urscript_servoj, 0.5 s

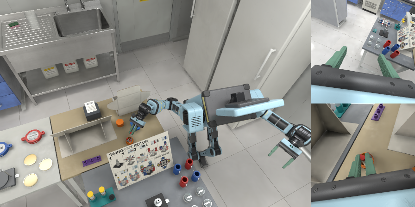R joints -23 0 102 127 -102 67 -13, 9 -665 99, 52 -61 -60, -76 -65 0, 12. L joints 111 35 -35 107 -88 78 2, 532 90 374, 37 -79 -49, -91 -42 -1, 81. Torso joints 341. Base. Camera 832 -751 1483, -60 19 -78, 25 97 5
servoj([-0.4092, 0.0002, 1.7802, 2.2205, -1.7839, 1.1680, -0.2253]) # right
rq_move(228) # right
servoj([1.9327, 0.6195, -0.6150, 1.8588, -1.5368, 1.3641, 0.0398]) # left
rq_move(67) # left
set_torso([0.341])
set_base([0.000, 0.000, 0.0000])

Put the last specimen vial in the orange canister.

servoj([-0.3520, -0.0133, 1.7032, 2.1866, -1.8534, 1.1225, -0.2752]) # right
rq_move(237) # right
servoj([1.9351, 0.6185, -0.6146, 1.8578, -1.5364, 1.3653, 0.0403]) # left
set_base([0.000, 0.000, -0.0001])
